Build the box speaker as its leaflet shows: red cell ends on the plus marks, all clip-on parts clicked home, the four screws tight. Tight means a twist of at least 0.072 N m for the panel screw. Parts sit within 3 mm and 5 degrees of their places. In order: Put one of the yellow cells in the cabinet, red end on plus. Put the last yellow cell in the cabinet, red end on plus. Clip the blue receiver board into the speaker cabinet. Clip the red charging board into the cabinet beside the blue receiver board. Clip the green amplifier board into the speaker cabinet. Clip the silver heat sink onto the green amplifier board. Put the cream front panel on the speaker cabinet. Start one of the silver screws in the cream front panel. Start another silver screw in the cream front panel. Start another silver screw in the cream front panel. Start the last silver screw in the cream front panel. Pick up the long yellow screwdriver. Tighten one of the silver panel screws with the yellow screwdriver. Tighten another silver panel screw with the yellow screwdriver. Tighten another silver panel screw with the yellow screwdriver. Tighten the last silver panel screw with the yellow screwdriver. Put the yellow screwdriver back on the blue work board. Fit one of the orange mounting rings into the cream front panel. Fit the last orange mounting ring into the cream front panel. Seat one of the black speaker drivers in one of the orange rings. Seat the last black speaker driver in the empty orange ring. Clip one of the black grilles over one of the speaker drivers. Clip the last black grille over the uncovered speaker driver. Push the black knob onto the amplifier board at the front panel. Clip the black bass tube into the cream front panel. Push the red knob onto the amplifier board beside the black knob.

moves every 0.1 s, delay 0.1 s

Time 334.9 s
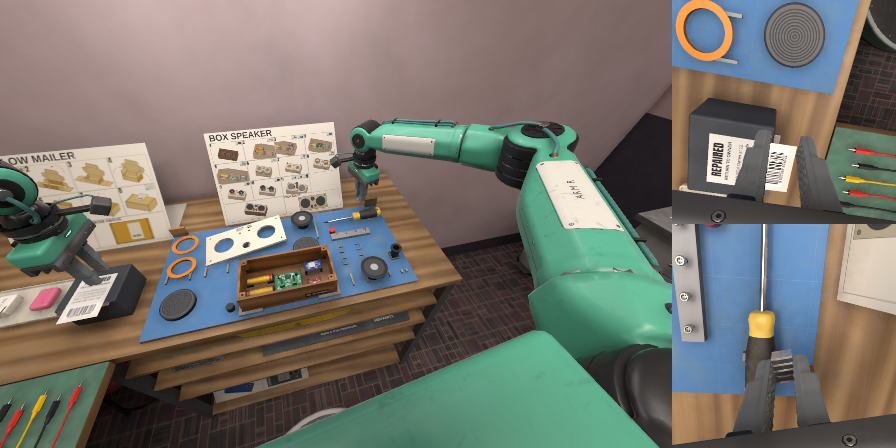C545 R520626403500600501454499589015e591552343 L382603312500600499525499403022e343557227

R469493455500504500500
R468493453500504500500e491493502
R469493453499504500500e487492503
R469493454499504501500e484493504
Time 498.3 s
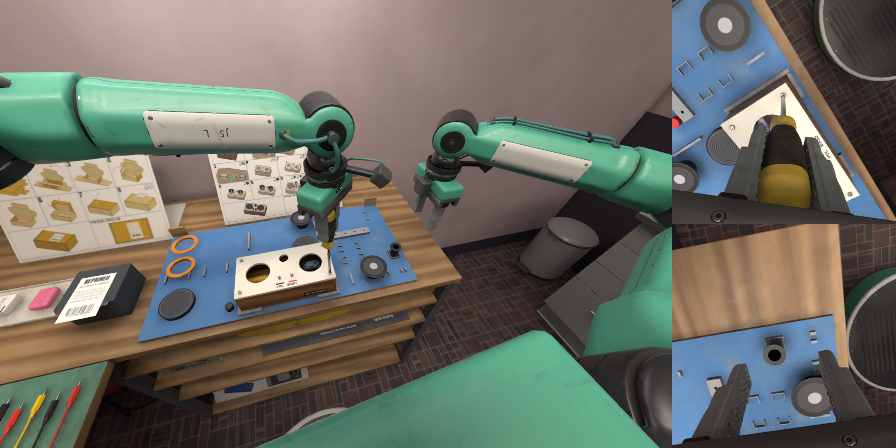C545 R557603355500600500525500403055e638554310 L497588328500600500451500413029e410522296

L499489498500479500500e503488496
L499495498500456500500e505483494
L500498499500446500500e506482493
L499499499500444500500
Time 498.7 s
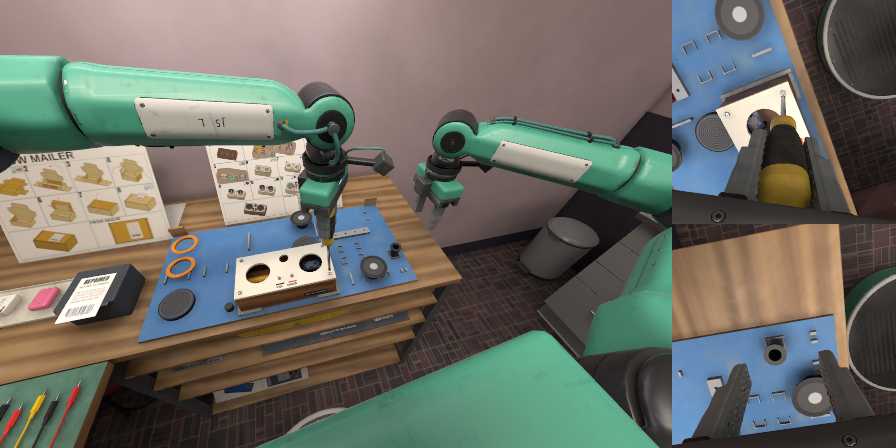C545 R557604355500600500525500403055e638554310 L497585328501600500480500402029e411518294

L499499499500444500500
L499499499500443500500e509480492
L499499499500443500500
L499499498500443500500
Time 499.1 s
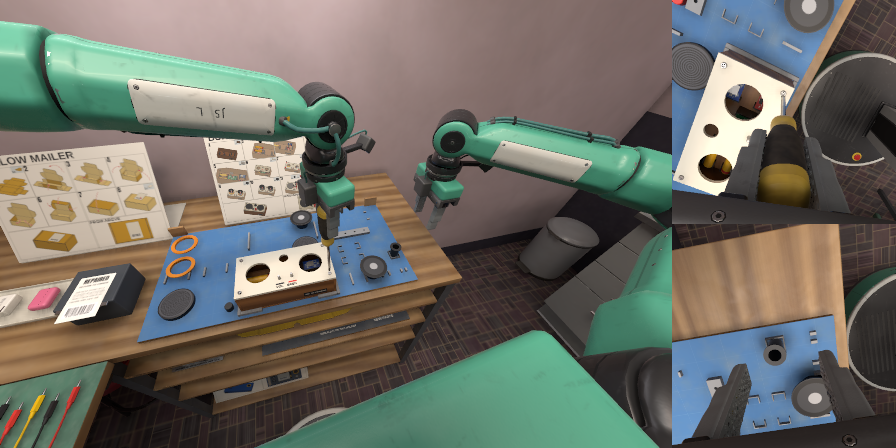C545 R557604355500600500525500403055e638554310 L497585328501600500567500426029e415507289

L499499498500443500500e515478489
L499499499500444500500
L499499499501443500500
L499499499500444501500
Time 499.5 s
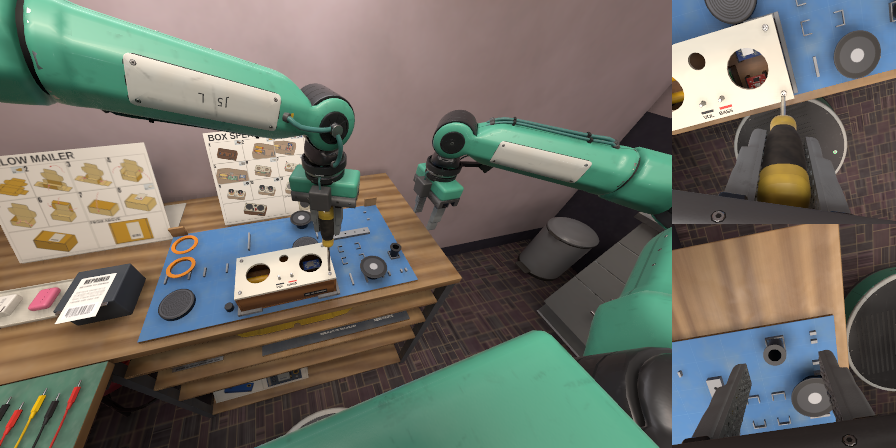C545 R557604355500600500525500403055e638554310 L497586328501600501600499501029e421497284

L499499499500443500500
L500499499500443500500e525479485
L499499498500443500500
L499499498500448500500
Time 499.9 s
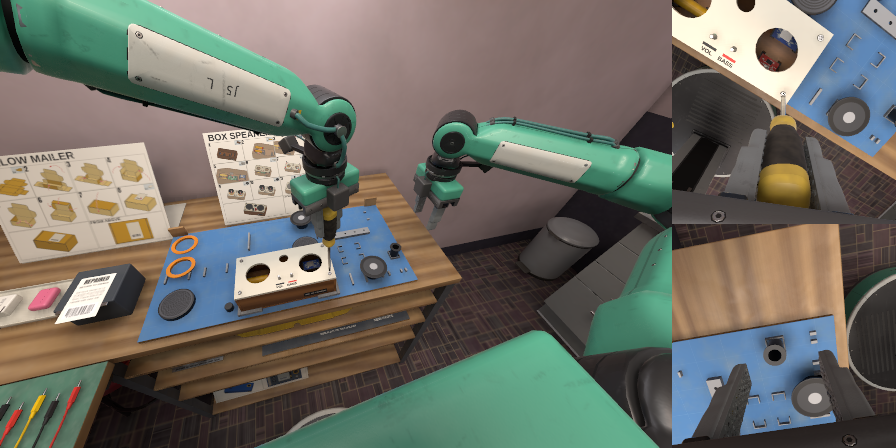C545 R557604355500600500525500403055e638554310 L497586328500600501573499568029e428490279

L499505499500467500500
L499510499500491500500
L499508499500520500500
L499503499500543500500
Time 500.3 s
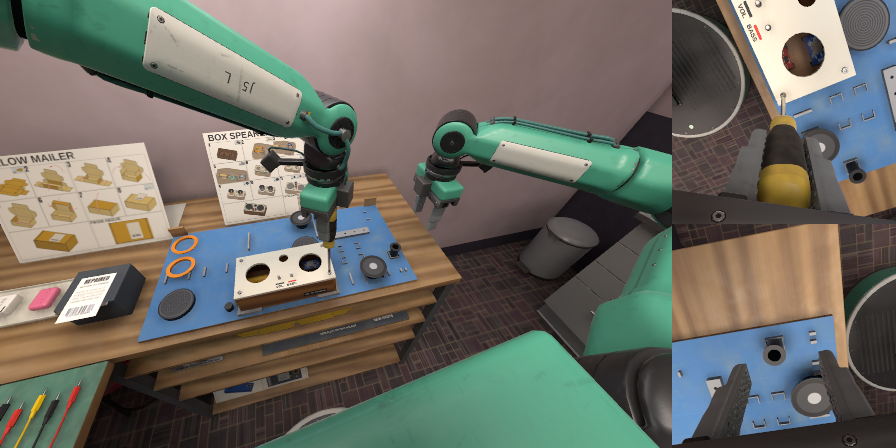C545 R556604355500600500525500403055e638554310 L497588329500600501533499595029e435486276

L499503499500555500500
L499503499500557500500
L499503499500557500500
L499503498500556500500e482524516
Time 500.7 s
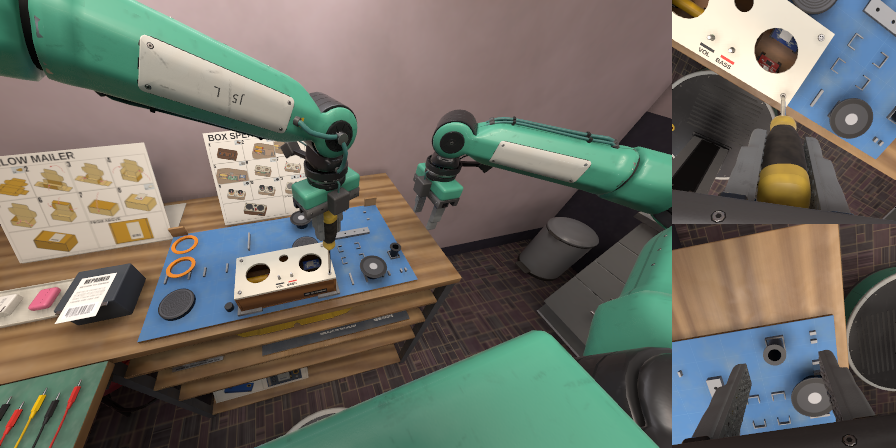C545 R556604355500600500525500403055e638554310 L497588329500600502586499551029e426494282

L499503498500556500500
L499503498500557500500
L498503499499556500500
L498503499499556500500e487525513
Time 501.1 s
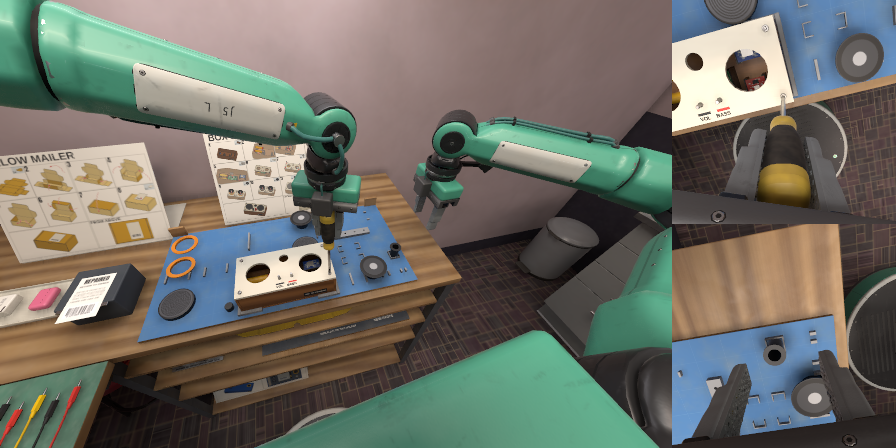C545 R557604355500600500525500403055e638554310 L497588329500600502593500463029e417505289

L498503499500557500500
L499503498500557500500
L499503499500556500500e493523511
L498503499500556500500
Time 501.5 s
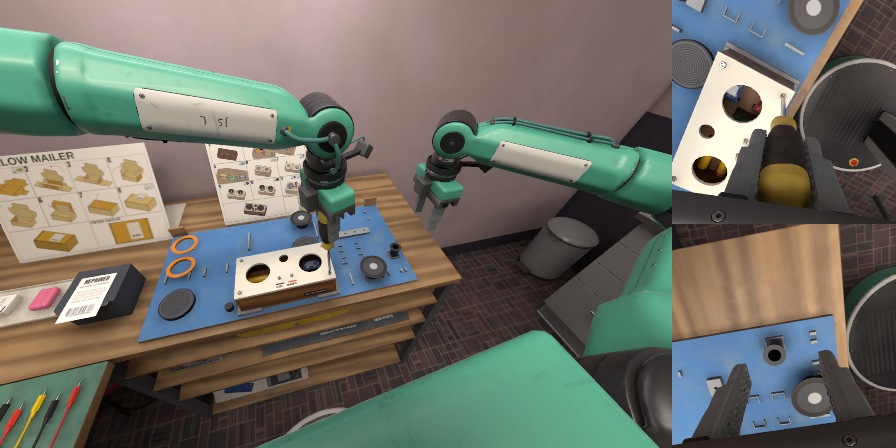C545 R557604355500600500525500403055e638554310 L497588328501600501545500411029e413512292

L498503499500556500500
L498503499500556500500
L499503499500556500500e497521508
L499503499500556500500
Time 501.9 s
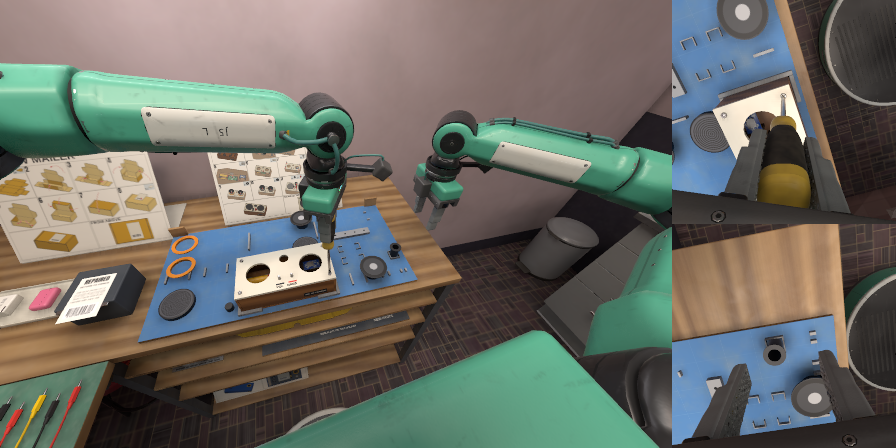C545 R557604355500600500525500403055e638554310 L497588328501600500465500406029e410521295

L499503499500556500500
L499503499500556500500e498517506
L498503499500557500500
L498503499500556500500
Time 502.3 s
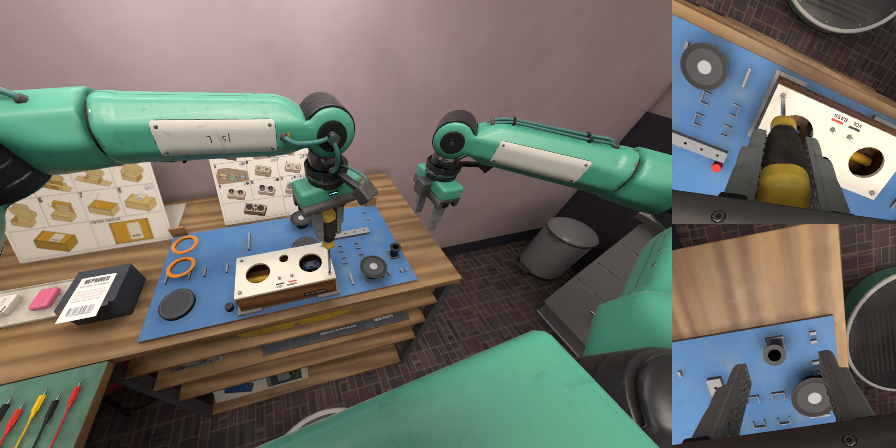C545 R557604355500600500525500403055e638554310 L497588328500600499404500471029e409529298

L499503499500556500500
L499503499500552500500e500514504
L499503499500533500500
L499503499500513500500
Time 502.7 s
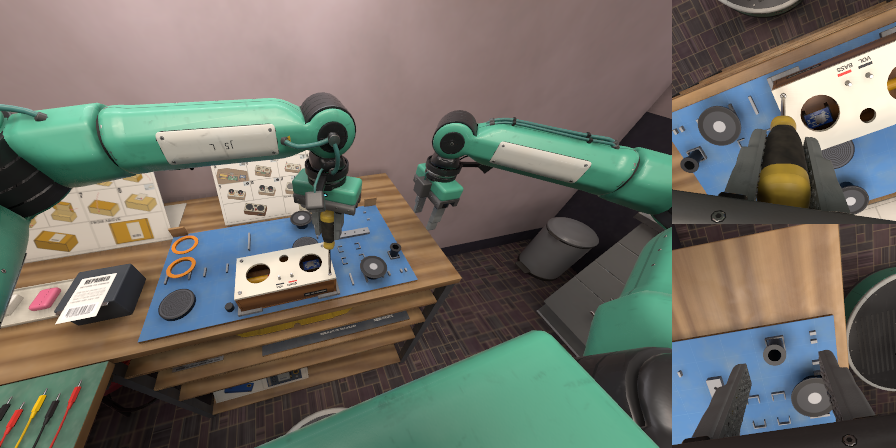C545 R557604355500600500525500403055e638554310 L497588328499600500410499544029e409533299

hold
hold
L499496499500502500500
L498489499500500500500
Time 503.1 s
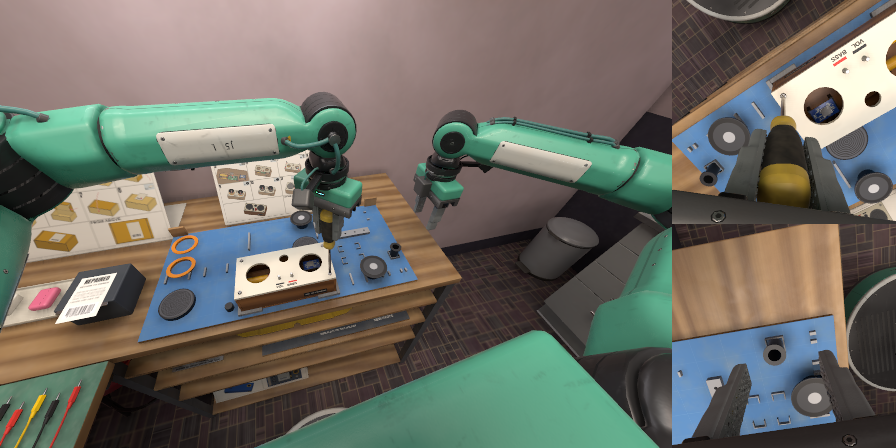C545 R557604355500600500525500403055e638554310 L497588328499600500413499549029e409533300

L499489499500480500500
L499494498501457500500
L500499498501447500500e501486496
L499499499500445499500
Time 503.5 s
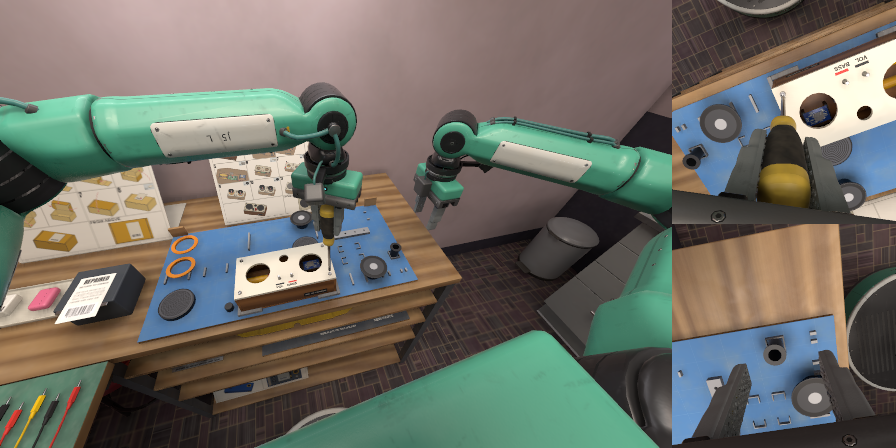C545 R557604355500600500525500403055e638554310 L497585328499600500402499521029e409530298

L499499499500445499500
L499499499500445500500e503485495
L500499498500445500500
L500499499500444500500
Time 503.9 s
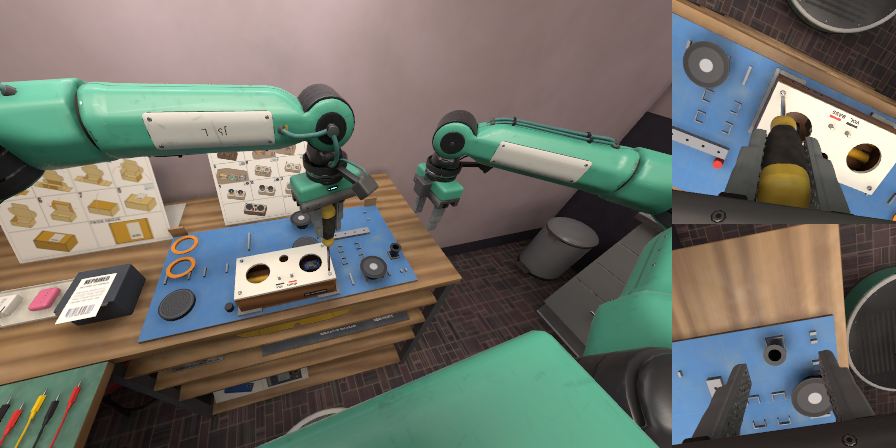C545 R557604355500600500525500403055e638554310 L497586328500600499424500435029e410522296

L499499499500444500500e505484494
L499499499500445500500
L499499498500445500500
L499499498500445500500e507481492
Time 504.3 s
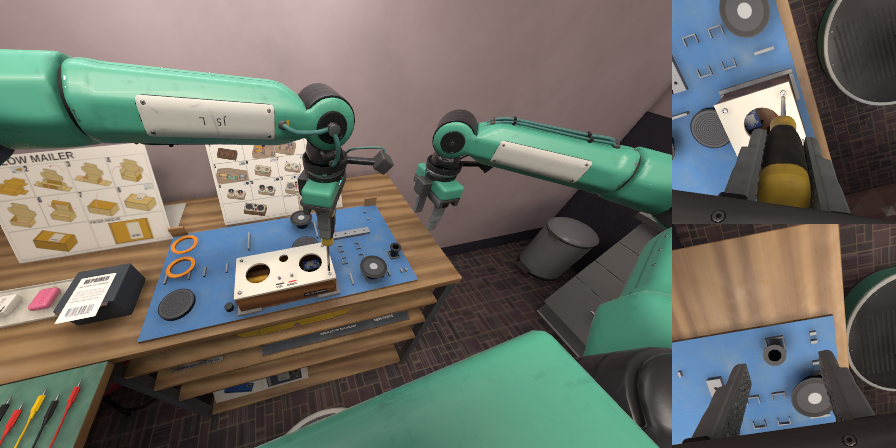C545 R557604355500600500525500403055e638554310 L497586328501600499496499400029e412515293

L499499499501444500500
L500499499501445500500
L500499499500445500500
L499499499500445500500e514479490
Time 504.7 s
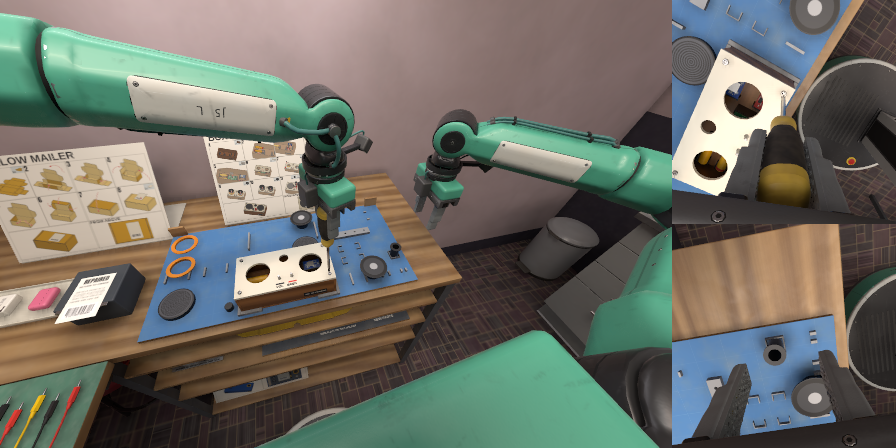C545 R557603355500600500525500403055e638554310 L497586328501600501563500423029e415508290

L499499499500445500500
L499499498500445500500
L499499498500445500500e519479488
L499499499500444500500
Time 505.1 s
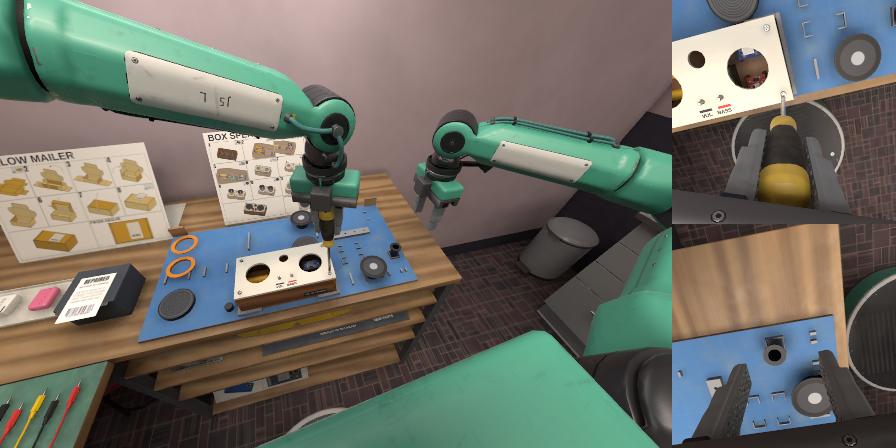C545 R557604355500600500525500403055e638554310 L497586328501600501600499504029e423496283

L499498499500444500500
L499499499500445500500
L499499499500445500500
L499500498500449500500
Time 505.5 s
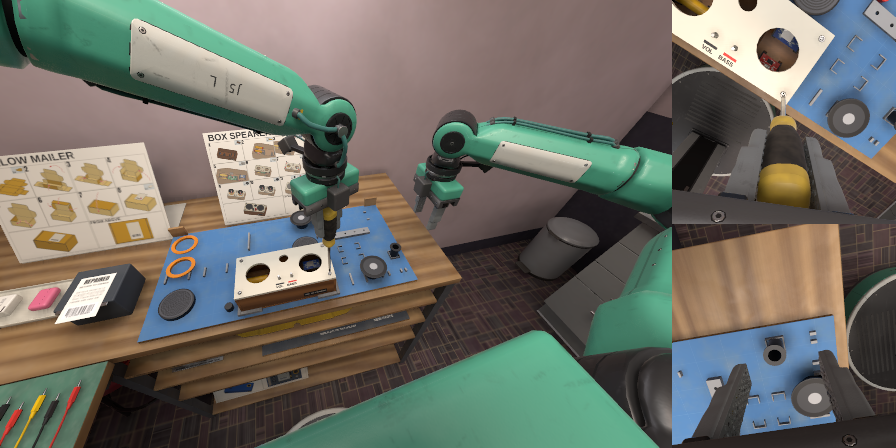C545 R557604355500600500525500403055e638554310 L497586328500600501565499576029e432487277

L499505498500468500500
L499510499500492500500
L499509499500521500500
L500505499500544500500e484516515
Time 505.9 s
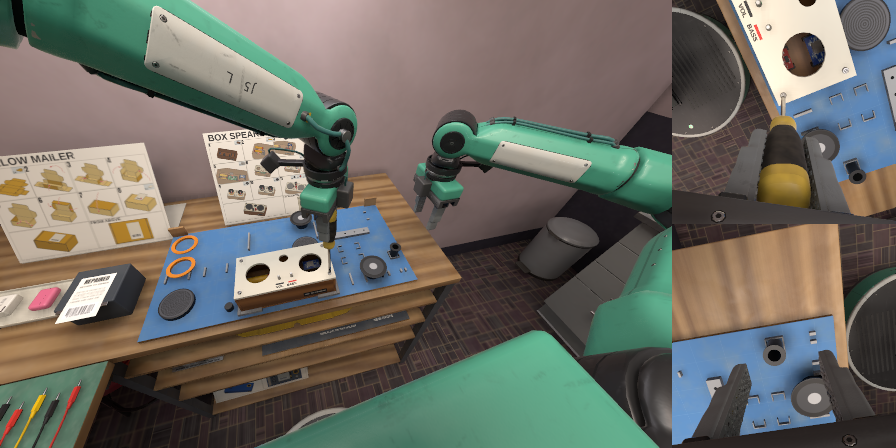C545 R556604355500600500525500403055e638554310 L497588329499600501532499595029e436486276

L499504499500554500500
L499504499500556500500
L499504499500556500500
L499504499500556500500
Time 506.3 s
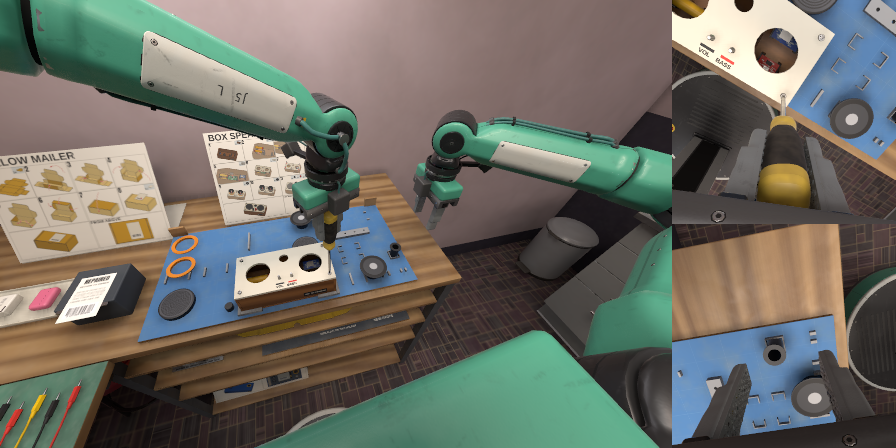C545 R556604355500600500525500403055e638554310 L497588329500600502591500542029e425495283

L499504498500556499500
L499504498500556499500e483525515
L499504499500556500500e486525514
L499504499500556500500e487526514
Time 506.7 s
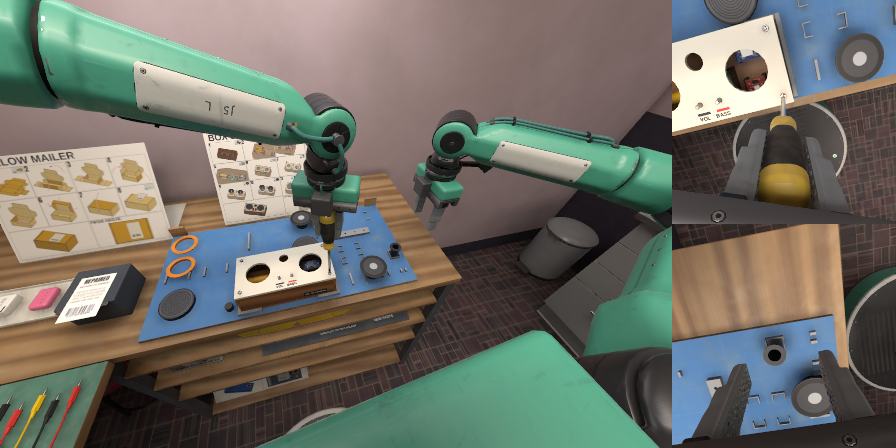C545 R557604355500600500525500403055e638554310 L497588329500600502596500472029e419502287

L499504499500557500500e487526513
L498504499500557500500e489525512
L498504499500556500500e490525511
L498504499500556500500e492524510
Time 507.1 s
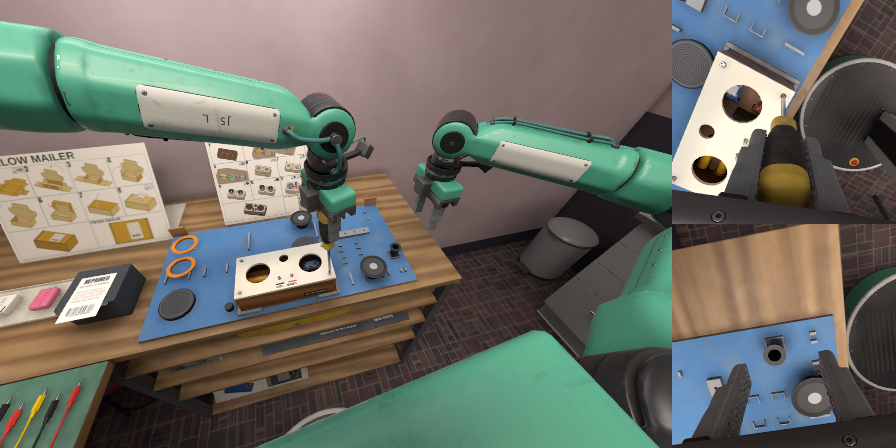C545 R557604355500600500525500403055e638554310 L497588329501600501545500411029e414511292

L498504499500555500500e494523510
L498504499500556500500e495522509
L498504499500556500500e496522509
L499504499500556500500e497521508
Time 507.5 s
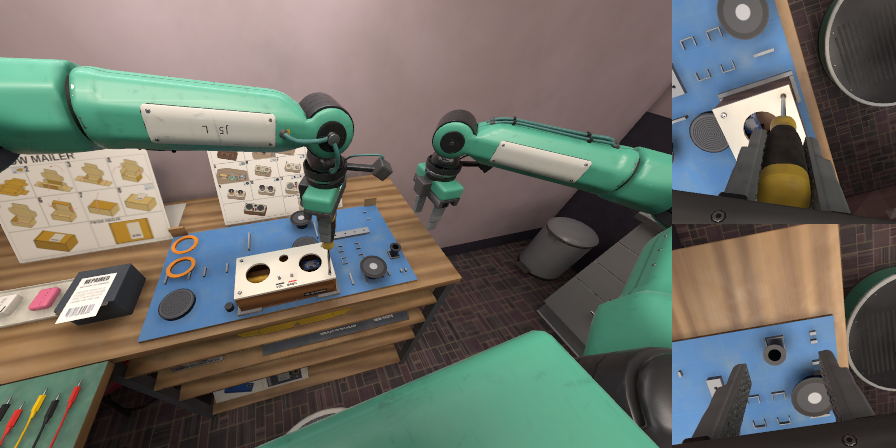C545 R557604355500600500525500403055e638554310 L497588328501600500456500410029e411521296

L499504499500556500500e498520508
L499504499500556500500e498519507
L498504499500556500500e498519506
L498504499500557500500e497518505
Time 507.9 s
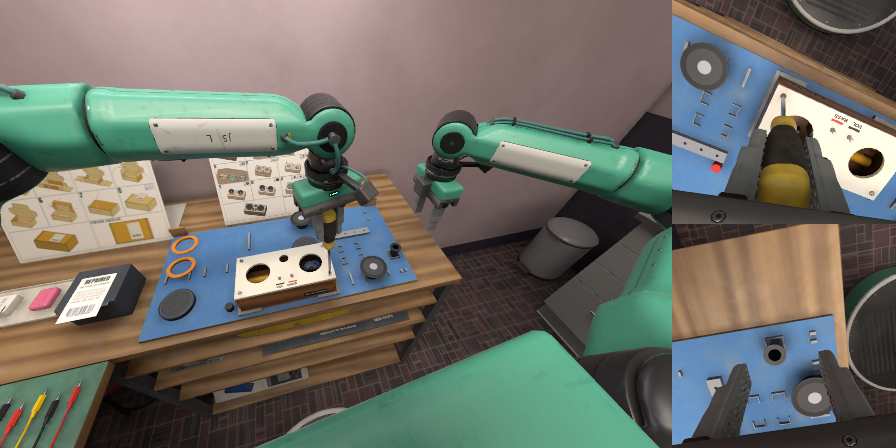C545 R557604355500600500525500403055e638554310 L497589328500600499408500460029e410526298

L499504499500557500500e498518505
L499504499500552500500e499516505
L499504499500533500500
L499504499500513500500
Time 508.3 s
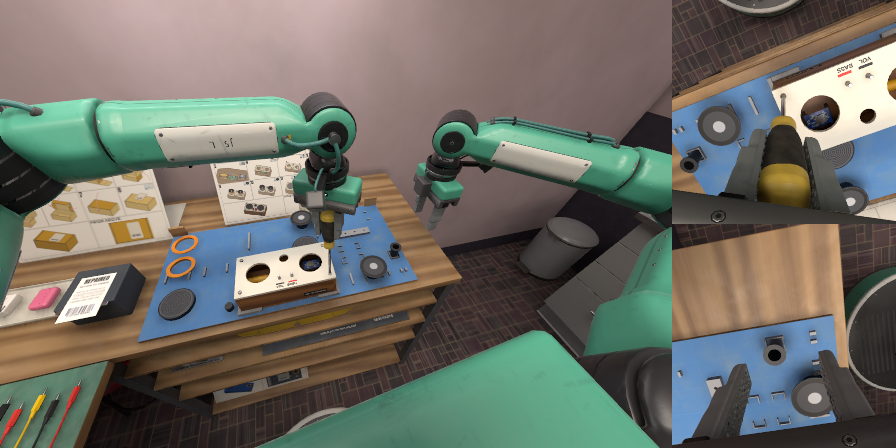C545 R557604355500600500525500403055e638554310 L497588328499600500408499539029e410532299

hold
hold
L499497499500502499500
L499490500500500499500
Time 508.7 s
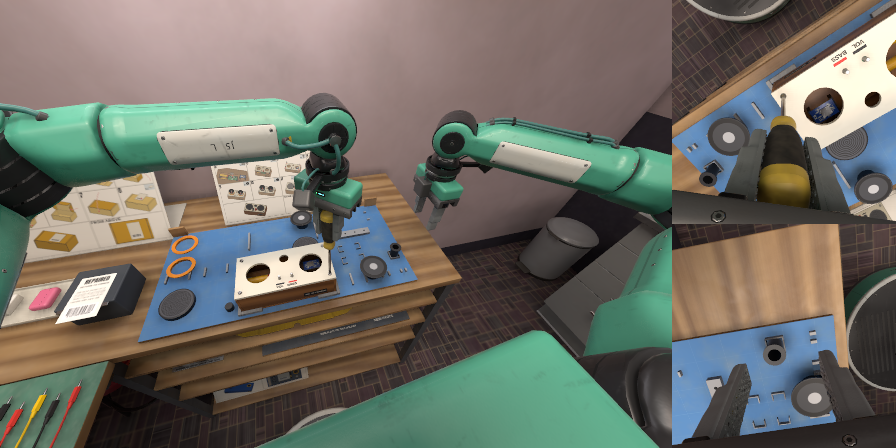C545 R557604355500600500525500403055e638554310 L497588328499600500413499549029e409533299

L499490499500480500500
L499494498500457500500
L499498498500447500500e501487496
L499499499500445500500
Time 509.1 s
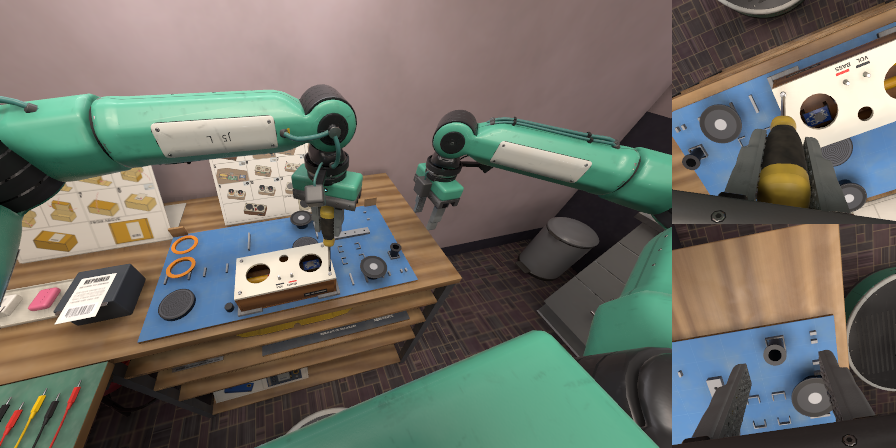C545 R557604355500600500525500403055e638554310 L497586328499600499402499521029e409530298

L499499499500445500500
L500499499500445500500e503485495
L500499499500445500500
L499499498501445500500
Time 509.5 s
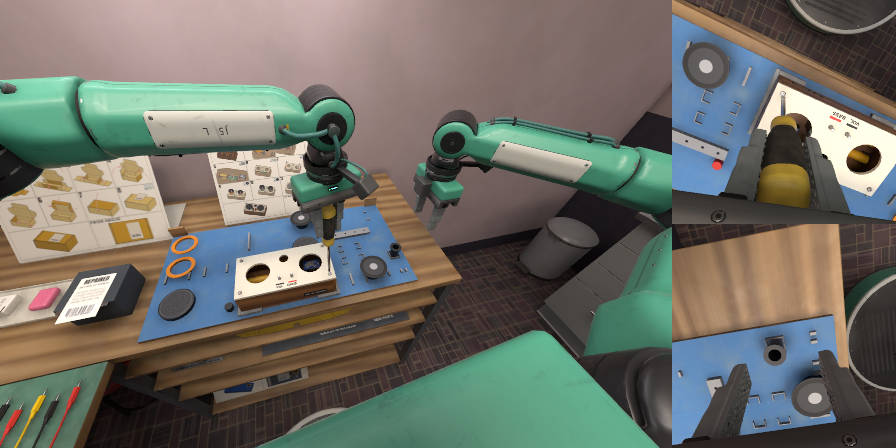C545 R557604355500600500525500403055e638554310 L497586328500600499424499435029e411521295

L499499498501444500500e504482493
L499499499500444500500
L500499499500445500500
L499499499500445500500e508481492
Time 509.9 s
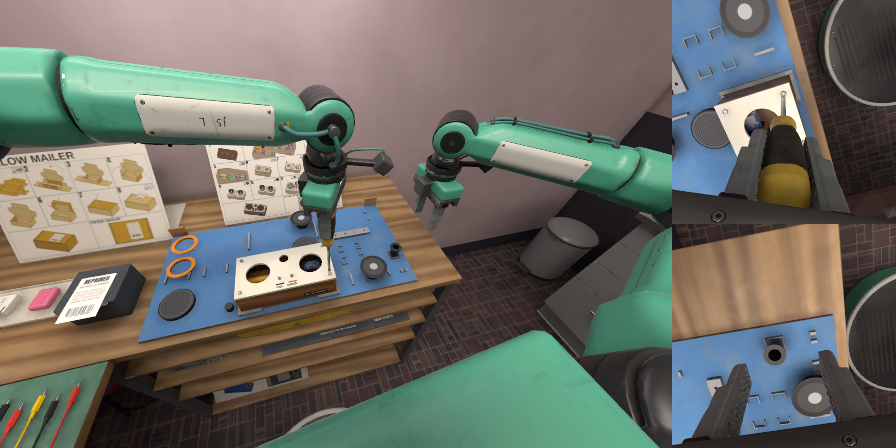C545 R557604355500600500525500403055e638554310 L497586328501600500497500400029e413514293

L499499498500445500500
L499499498500445500500
L500499499500444500500
L500499499501445500500e515478489
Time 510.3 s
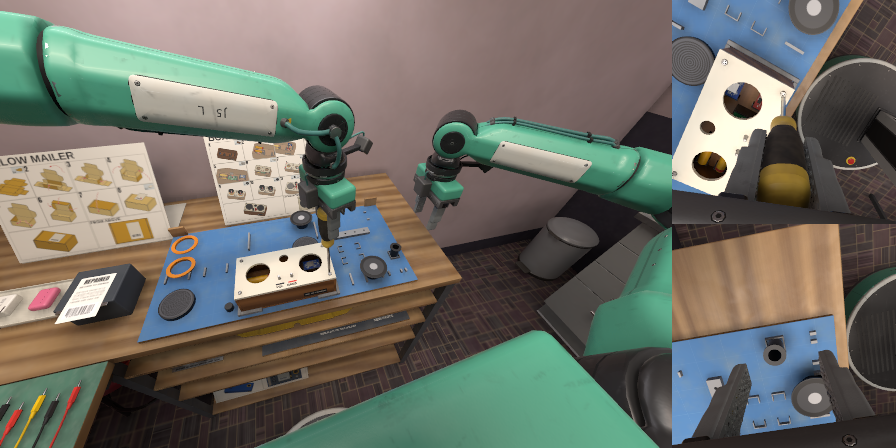C545 R557604355500600500525500403055e638554310 L497586328501600500571500429029e416505289

L499499499501444500500
L499499498500444500500
L499499499500445500500e520480488
L499499499500445500500
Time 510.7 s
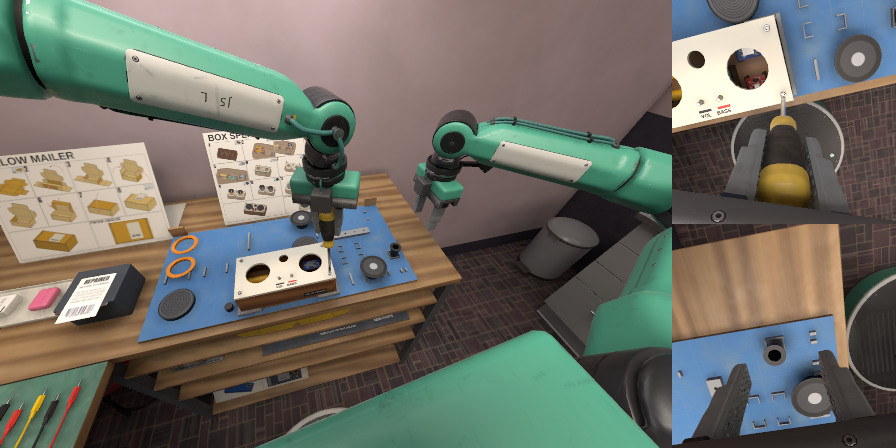C545 R557604355500600500525500403055e638554310 L497586328501600501600499505029e424495283

L499498499500445500500
L499498499500444500500
L499499499500444500500
L499500498500448500500e528484486
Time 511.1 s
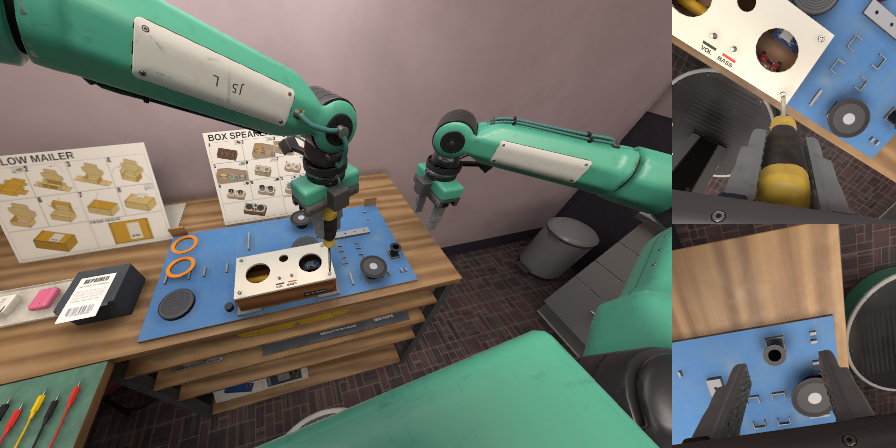C545 R557604355500600500525500403055e638554310 L497586329500600501572499569029e430489278

L500505498500468500500
L500510499500493500500
L499509499500521500500
L499506499500543500500
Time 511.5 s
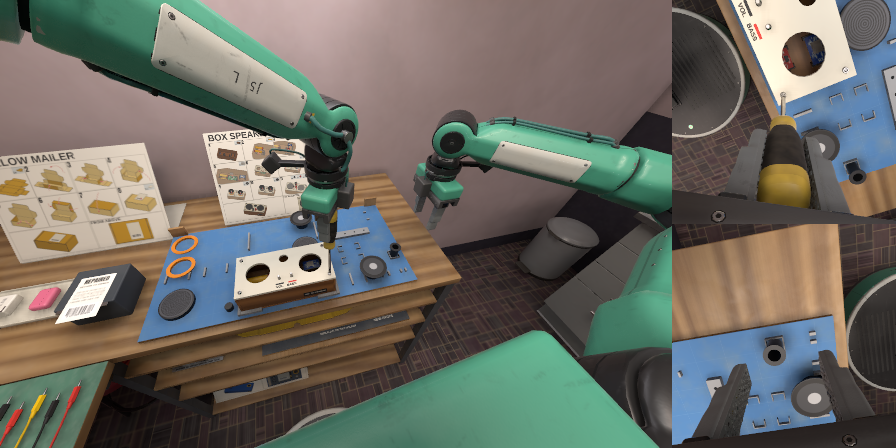C545 R556604355500600500525500403055e638554310 L497588329499600501533499595029e438485275

L499505499500554500500
L498505499500556500500
L498505499500556499500
L499505499500556499500
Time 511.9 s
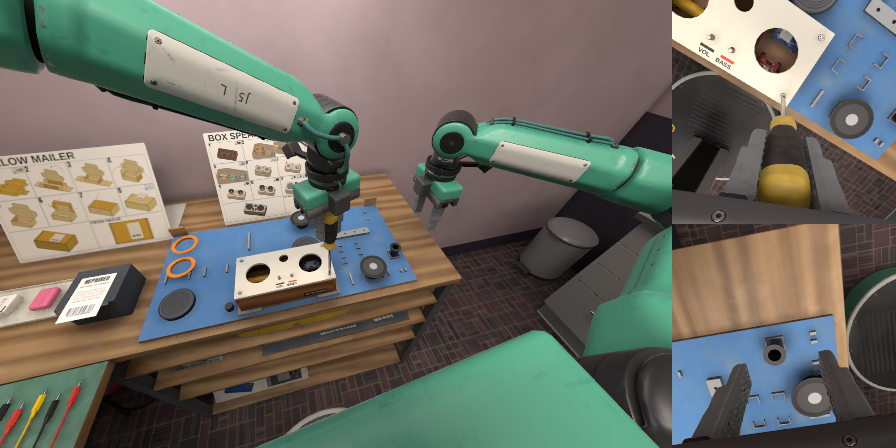C545 R556604355500600500525500403055e638554310 L497588329499600502586500551029e429492281

L499505499500556500500e482525516
L499505499500557500500e484524515
L499505498500557500500e485525515
L499505498500556500500e485526514
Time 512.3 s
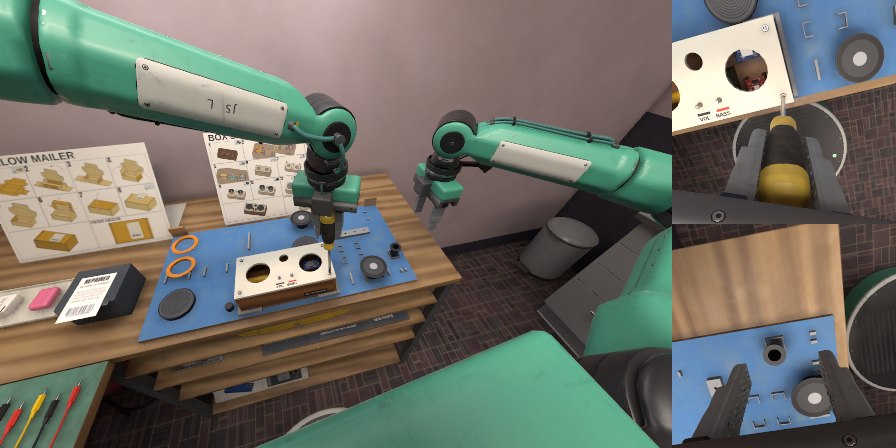C545 R557604355500600500525500403055e638554310 L497588329500600501596500472029e420501287

L498505499500556500500e487526513
L498505499500557500500e488527513
L498505499500556500500e490526512
L499505499500556500500e492525511
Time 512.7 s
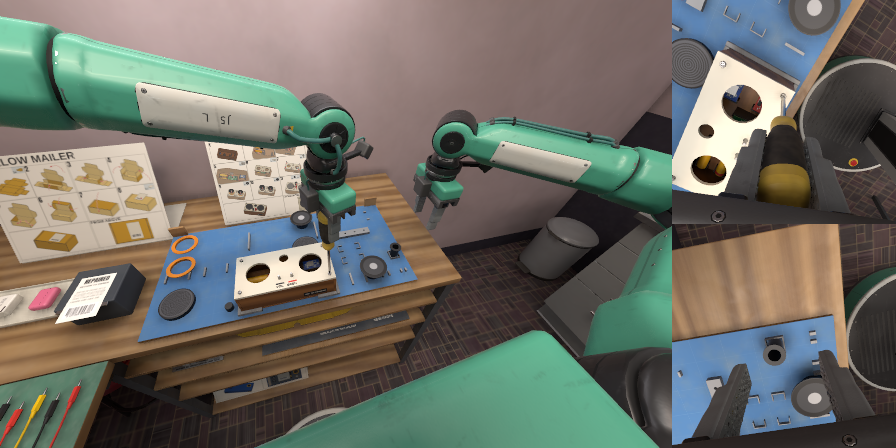C545 R557604355500600500525500403055e638554310 L497588329501600501536501407029e414512292

L499505499500556500500e493524511
L499505499500557500500e494523510
L498505499500557500500e495522509
L498505500500557500500e495522508
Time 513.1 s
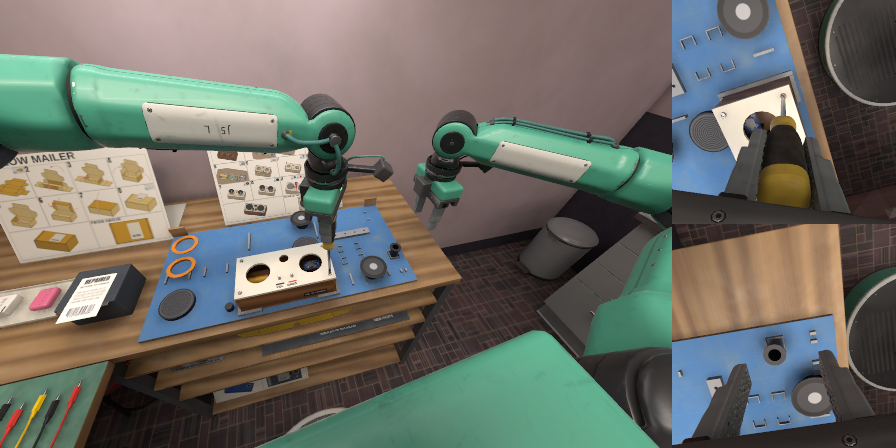C545 R557604355500600500525500403055e638554310 L497589328500600500456500410029e411520296

L498505500500556500500e496523508
L498505500500556500500e497521507
L499505499500556500500e497519506
L499505499500556500500e498518506
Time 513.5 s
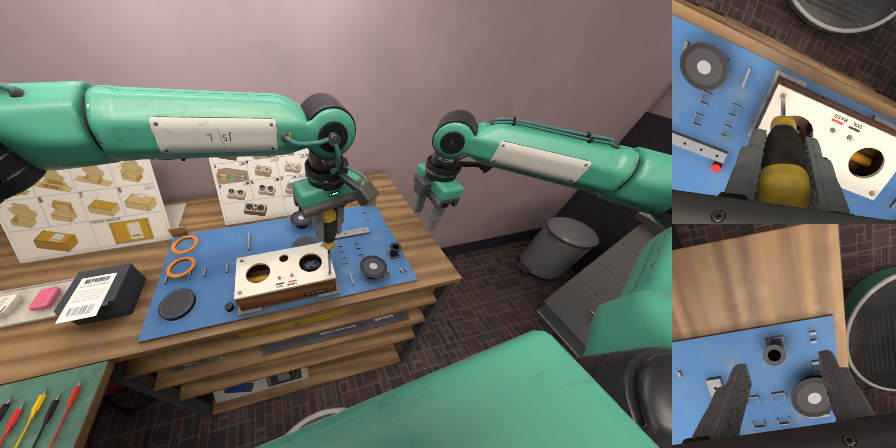C545 R557604355500600500525500403055e638554310 L497588328500600499405499470029e410527298

L499505499500557500500e497518505
L499505500500553499500e498518505
L499505500500533499500e497513503
L499505499500513499500
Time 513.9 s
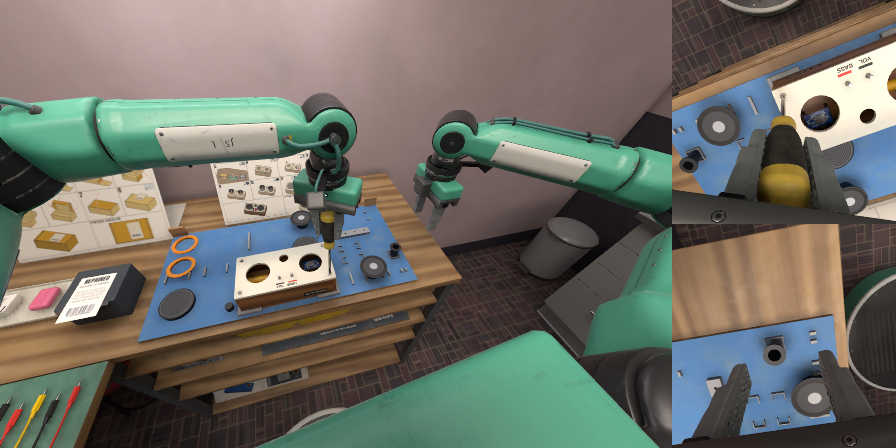C545 R557604355500600500525500403055e638554310 L497588328499600500408499539029e410531299

L499505499
hold
L499504499
L499497500500502500500
L499490500500500500500
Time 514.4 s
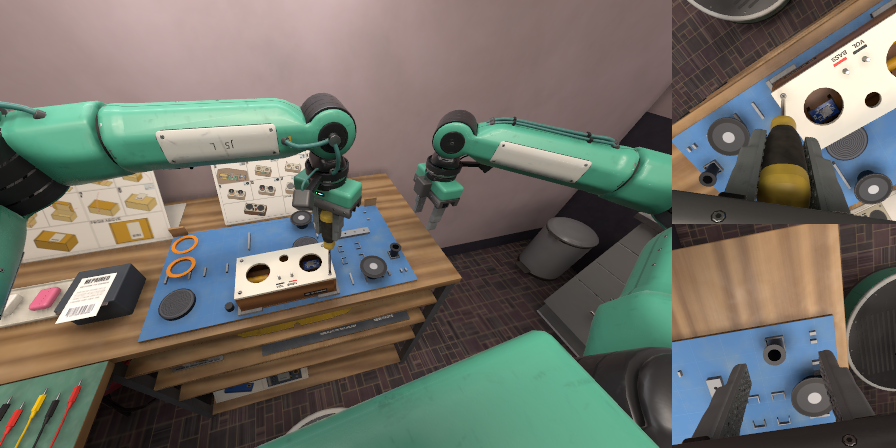C545 R557604355500600500525500403055e638554310 L497588329499600500413499548029e409532299

L499490499501480500500
L499494498501457500500
L499498498501447499500e501487496
L499499499501445499500
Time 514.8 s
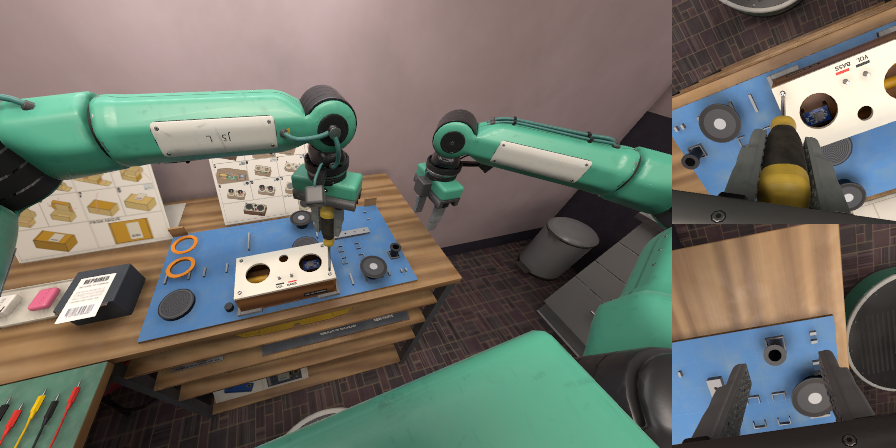C545 R557604355500600500525500403055e638554310 L497586328499600500402499521029e410529298

L499499499500444500500e503484495
L500499498500444500500
L500499498500445500500
L500499498500445499500e505484494
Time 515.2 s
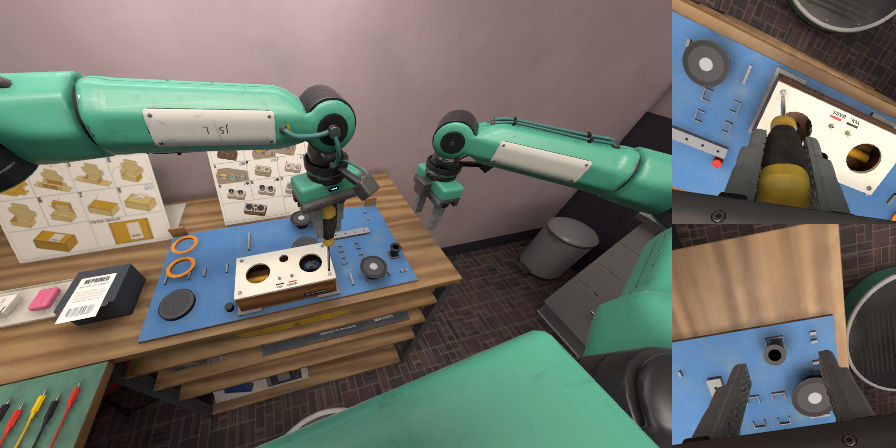C545 R557604355500600500525500403055e638554310 L497586328500600500418500442029e411522296

L499499499500445499500
L499499499500445500500
L499499499500444500500e508482493
L500499499500444500500
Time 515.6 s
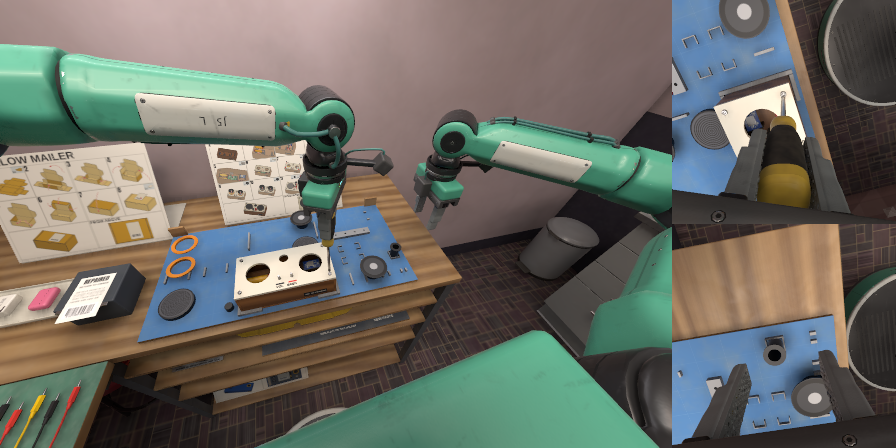C545 R557604355500600500525500403055e638554310 L497586328501600500497500400029e413512292

L499499498500445500500
L499499498500445500500e511480491
L499499499500445500500
L500499499500444500500
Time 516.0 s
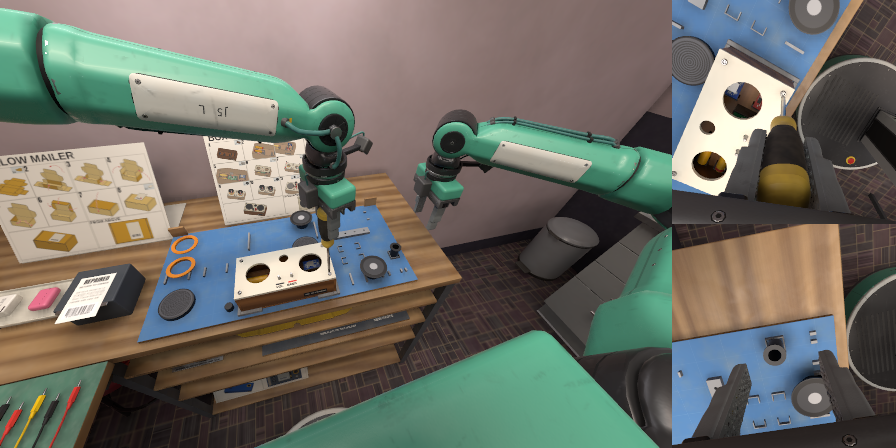C545 R557604355500600500525500403055e638554310 L497586328501600500571499430029e417504288

L499499499500445500500e516480489
L499499498500445500500
L499499498500445500500
L499499499500444500500
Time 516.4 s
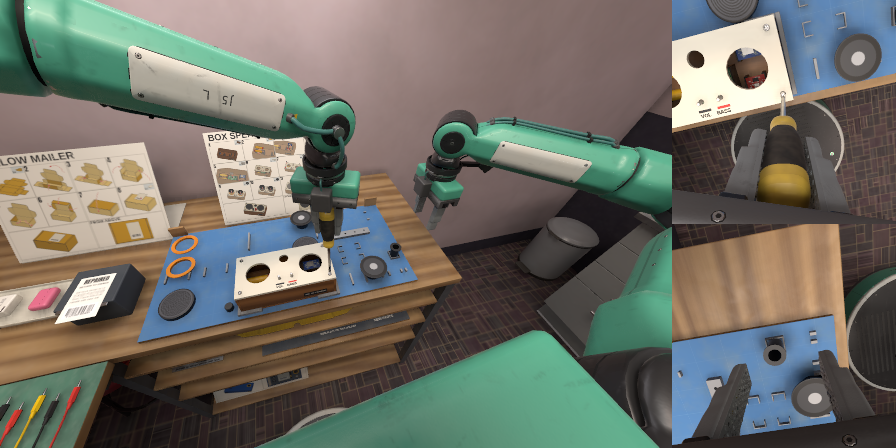C545 R557604355500600500525500403055e638554310 L497586328501600501600499494029e422497284

L499499499500444500500e526480486
L499499499500445500500
L500499498500445500500
L499500499500448500500
